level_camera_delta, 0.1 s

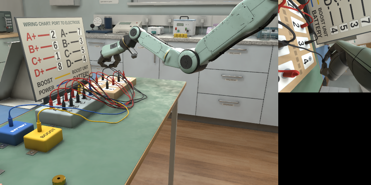R -172 273 1320, -21 82 53, -98 -14 -17, 0, tips 22 43 130, 25 67 131, 8 54 75, -14 52 67. Base. Camera 1084, 0 30 95, 100 -1 0

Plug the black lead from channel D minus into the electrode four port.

R505501489480511505501t502509495i501492496m500500501r500500500 B500500500
